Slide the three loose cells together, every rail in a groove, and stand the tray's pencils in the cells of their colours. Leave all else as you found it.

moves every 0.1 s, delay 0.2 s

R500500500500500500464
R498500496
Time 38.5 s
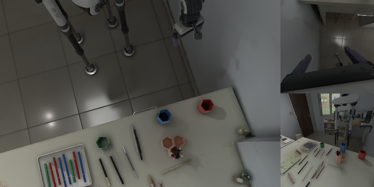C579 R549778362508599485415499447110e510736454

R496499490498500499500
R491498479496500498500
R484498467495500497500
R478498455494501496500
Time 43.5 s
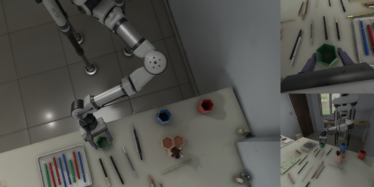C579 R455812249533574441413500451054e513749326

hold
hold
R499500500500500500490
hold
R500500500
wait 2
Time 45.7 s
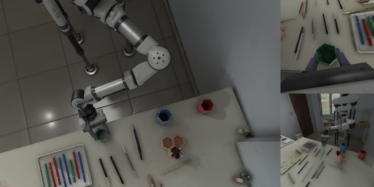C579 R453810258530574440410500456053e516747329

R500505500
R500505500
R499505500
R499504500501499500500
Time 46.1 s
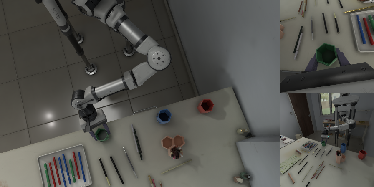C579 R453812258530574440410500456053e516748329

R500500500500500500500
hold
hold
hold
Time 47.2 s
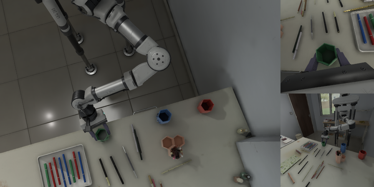C579 R453812258530574441411501455062e516748329

R499498502
R498495504
R497488507
R496481511
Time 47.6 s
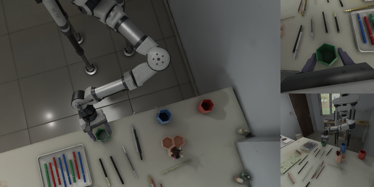C579 R453812258530574440410501456068e516748329

R501473514
R509468514500499500500
R522466513
R535467511500498500500
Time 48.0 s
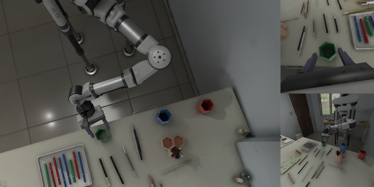C579 R453803263530574440410500456068e519743332

R545470510
R551475510500498500506e528478550
R555479511
R556483512
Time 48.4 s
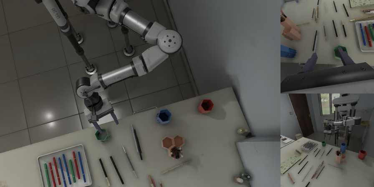C579 R468790268531574441411500454068e530734349

R557486513499499500500
R557488513499498500500
R558491514
R558493515500499499500
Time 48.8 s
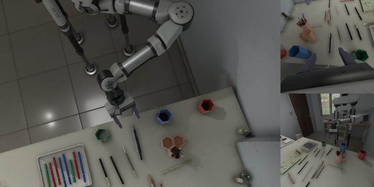C579 R491783273532574441412500452074e538730374

R558494516500499499500e500493551
R558496517500498500500e497493547
R557499517
R557500518500499500500
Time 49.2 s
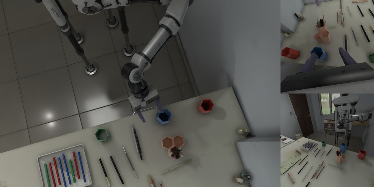C579 R516780279534573441413500451074e538728396

R557503519500499500500
R557505520500498500500e493501531
R556509520e493502527
R554512520499498499500e494506522
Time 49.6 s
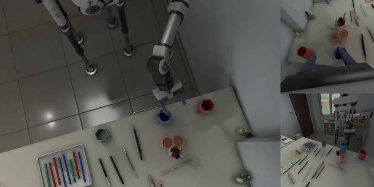C579 R540780287535573442414500449074e535728411

R549516519e495509518
R543517517500498499500
R532516513500498500500
R520511508
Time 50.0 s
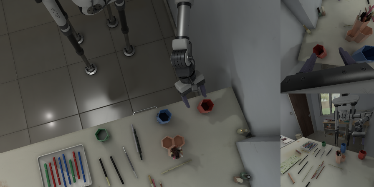C579 R562786295536573442415500447074e533731419

R510507504
R504503502
hold
hold
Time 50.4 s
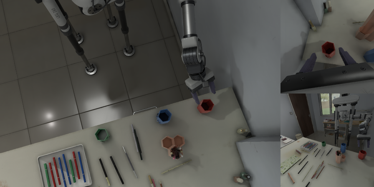C579 R569790298537573442416500446074e533733420

R500500499
R501503497
R502507494
R503512490
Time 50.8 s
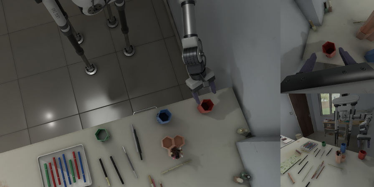C579 R570790298537573442416500446074e533734420

R504517487500501500500
R505520488
R504521490
R504520492
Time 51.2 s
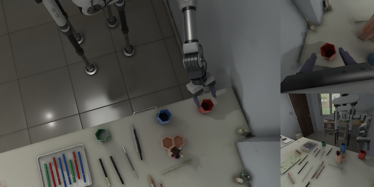C579 R571797293537573442416500446074e535738415

R504518493
R503514495
R502509497
hold
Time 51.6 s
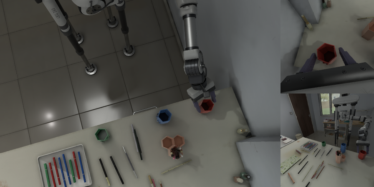C579 R573804290537573442416500446074e536744411

R500501500
R500500500500500500473
hold
R500500500
hold
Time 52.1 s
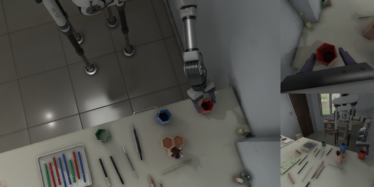C579 R573805290537573442416500446074e536744411

hold
hold
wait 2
R500496500500500500490e501493499
R499489500
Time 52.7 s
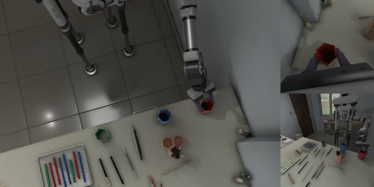C579 R573805290537573442416500446054e536744411

R496477498
R492466497
R486456495500501500500
R479449492
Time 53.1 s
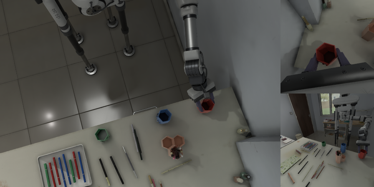C579 R572799289537573442416500446054e536738411

R472448489500501500500
R466450487500501500500e499468492
R460456485500501500500e499469489
R455461484500501500500e499473485
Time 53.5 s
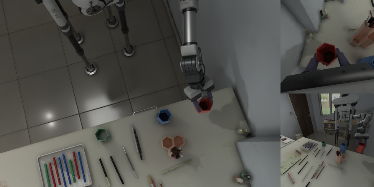C579 R562778286536573442415500447054e536726410

R449469482500502500500e500479481
R446475480e500480475
R444482479e500482470
R442488479500501500500e499484465
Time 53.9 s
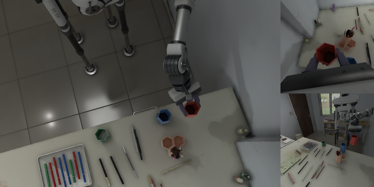C579 R543763279535573441414500449054e535716402

R441494479
R440499479500502500500
R441505479
R441509479
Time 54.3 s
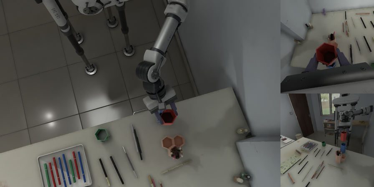C579 R518759270534573441413500450054e535710385

R442514479500501501500
R442518480500502501500
R444522481e483503445
R446526482500502500500
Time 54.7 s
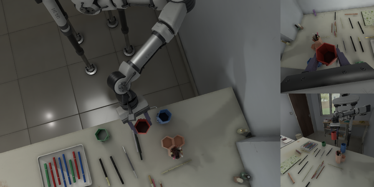C579 R493763262533573440412500452054e531711363

R449531482
R452535483
R459535486500501500500
R467532489500502500500
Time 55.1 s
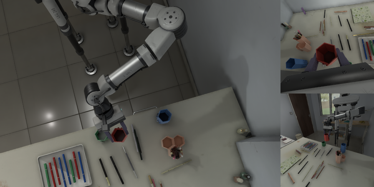C579 R471775254532573440411500453054e522716340

R478524493
R487517496
R494508498
hold
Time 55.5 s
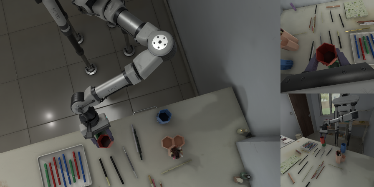C579 R459787250531573439411500455054e516722330

hold
hold
R496500495
R492501488
R487503483
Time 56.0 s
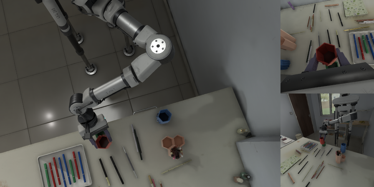C579 R458789249531573439411500455054e515723329

R486506481499501500500
R489509488
R495510497
R498506502
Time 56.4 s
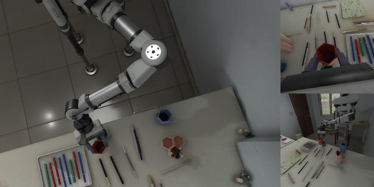C579 R453790242530573439410500456054e510726323

R500503503
hold
hold
hold
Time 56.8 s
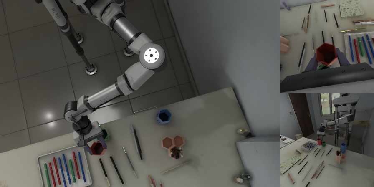C579 R452793243530573438410500456054e510727323

R500501501
R500503501501500499500
R500505501e496498497
R500506501
R500505500
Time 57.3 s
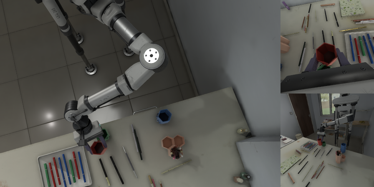C579 R452794243531573439410501456054e510727322

R500505500
R500506500
R500506500
R500506500
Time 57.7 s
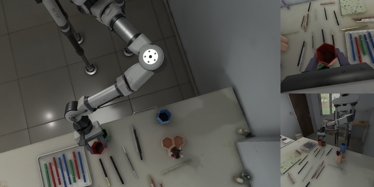C579 R452796243531573439410501456054e510728322

R500505500
R500505500
R500505500
R500506500
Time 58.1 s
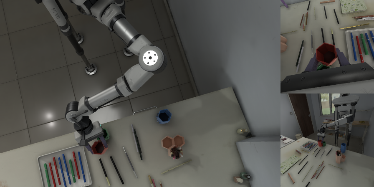C579 R452799243531573439410501456054e509729322

R500506500
R500505500
R500505500
R500506500
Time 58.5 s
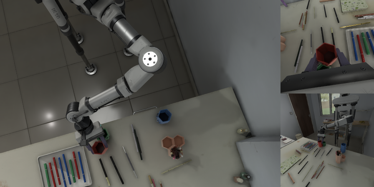C579 R452801243531573439410501456054e509731322

R500506500
R500506500
R500505500
R500505501
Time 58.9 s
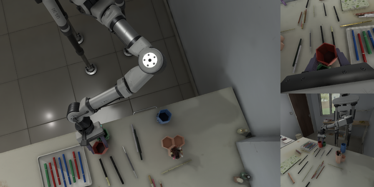C579 R452804243531573439410501456054e509732321

R500505501
R500504500
R500502500
hold
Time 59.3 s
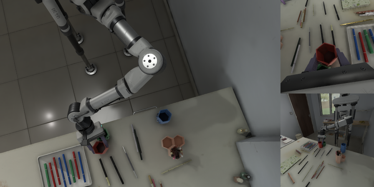C579 R452806243531573439410501456054e509734321

hold
R500502500500499500515
hold
hold
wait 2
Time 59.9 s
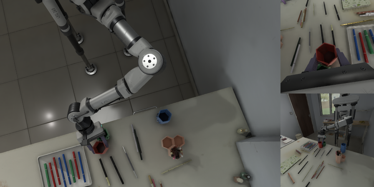C579 R452806243531573439411500455054e509734321

hold
R499498501
R498495503
R497488507
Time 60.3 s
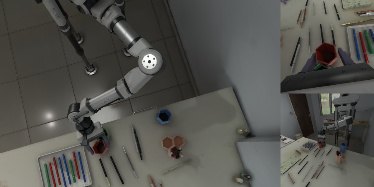C579 R452806244531573439411500455069e509734321

R496481512
R499474516500499500500e506481507
R507469518500498500500
R519467520501496500500
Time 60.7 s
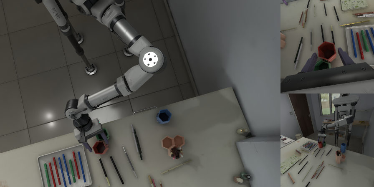C579 R451799248531573439411500455069e510729322

R532470521501495500500
R543475523500495500506
R551482524500495500500
R554487525501495500500e529486550
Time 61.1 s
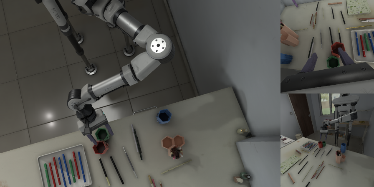C579 R463786257535573441414500449069e519721334

R555490525501495500500e526487553
R554492526500495500500e523491555
R555494526500495500500e519492557
R555496526500495500500e516495558
